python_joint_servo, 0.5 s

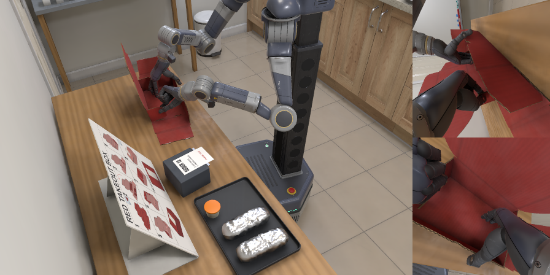R joints 8 40 -45 91 18 -104 39, 471 -40 36, -33 -1 -94, 94 3 -33, 96, tips 16 -9 123, 21 105 125, 4 106 125, -12 106 122, -28 105 102. L joints 71 32 -88 106 51 -47 -83, 521 124 53, 77 3 -63, -5 100 -1, 0, tips 14 -43 123, 16 -54 126, 6 -45 63, -10 -43 56, -22 -42 51. Torso joints 586. Base. Camera 558 1266 916, -13 -73 -67, -97 24 -6
right.servo_j([0.136, 0.692, -0.790, 1.581, 0.318, -1.811, 0.685])
right.gripper.move(0.096)
right.move_thumb(0.016, -0.009, 0.123)
right.move_index(0.021, 0.105, 0.125)
right.move_middle(0.004, 0.106, 0.125)
right.move_ring(-0.012, 0.106, 0.122)
right.move_little(-0.028, 0.105, 0.102)
left.servo_j([1.235, 0.559, -1.534, 1.856, 0.893, -0.824, -1.457])
left.gripper.move(0.000)
left.move_thumb(0.014, -0.043, 0.123)
left.move_index(0.016, -0.054, 0.126)
left.move_middle(0.006, -0.045, 0.063)
left.move_ring(-0.010, -0.043, 0.056)
left.move_little(-0.022, -0.042, 0.051)
torso.move(0.586)
base.move(0.000, 0.000, 0.000)

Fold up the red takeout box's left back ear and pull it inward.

right.servo_j([0.135, 0.689, -0.786, 1.555, 0.332, -1.810, 0.680])
right.move_thumb(0.016, -0.008, 0.123)
right.move_index(0.021, 0.106, 0.124)
right.move_middle(0.002, 0.118, 0.122)
right.move_ring(-0.012, 0.107, 0.122)
right.move_little(-0.028, 0.104, 0.103)
left.servo_j([1.114, 0.627, -1.435, 1.814, 0.914, -0.847, -1.403])
left.move_thumb(0.014, -0.039, 0.123)
left.move_index(0.016, -0.058, 0.126)
left.move_middle(0.006, -0.045, 0.062)
left.move_little(-0.022, -0.042, 0.050)
